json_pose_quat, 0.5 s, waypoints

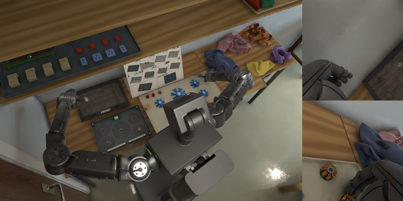R 403 -608 17, 0 0 -100, 58 -81 0, 19, tips 13 22 104, 20 52 105, 5 55 105, -8 33 55, -17 33 50. L 599 277 284, 0 0 -100, -97 26 0, 81, tips 13 10 103, 18 -89 104, 3 -90 105, -11 -90 102, -24 -88 86. Base. Camera -79 292 1362, 37 -30 -88, -57 -82 4
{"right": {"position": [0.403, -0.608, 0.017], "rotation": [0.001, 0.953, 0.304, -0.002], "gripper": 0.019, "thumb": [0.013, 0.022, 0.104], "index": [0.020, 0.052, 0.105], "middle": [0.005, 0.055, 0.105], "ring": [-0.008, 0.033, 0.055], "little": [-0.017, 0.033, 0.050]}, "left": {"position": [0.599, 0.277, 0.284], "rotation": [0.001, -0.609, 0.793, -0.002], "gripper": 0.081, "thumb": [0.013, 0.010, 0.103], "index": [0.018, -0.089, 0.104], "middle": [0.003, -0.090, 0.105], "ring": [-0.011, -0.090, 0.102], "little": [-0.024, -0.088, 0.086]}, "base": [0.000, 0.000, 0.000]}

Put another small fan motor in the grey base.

{"right": {"position": [0.403, -0.596, 0.066], "rotation": [0.001, 0.947, 0.320, -0.002], "gripper": 0.003, "thumb": [0.014, 0.031, 0.102], "index": [0.020, 0.048, 0.104], "middle": [0.005, 0.050, 0.103], "ring": [-0.008, 0.033, 0.051], "little": [-0.017, 0.033, 0.047]}}
